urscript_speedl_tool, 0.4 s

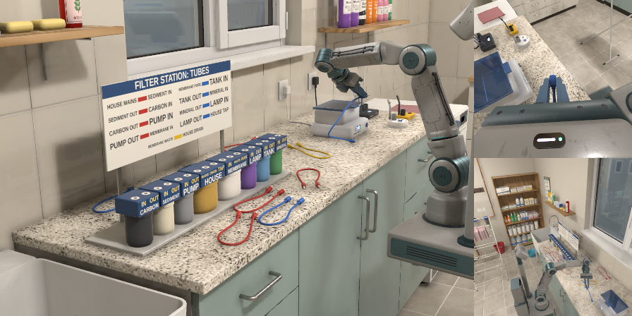R 465 414 2415, 67 63 40, 51 0 -86, 12. Base. Camera 1523, -1 26 96, 100 2 0

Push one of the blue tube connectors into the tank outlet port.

speedl(in_tool([-0.110, 0.057, -0.191, -0.24, -0.15, 0.21]), a=5)
rq_move(255)
set_base([0.000, 0.000, 0.000])
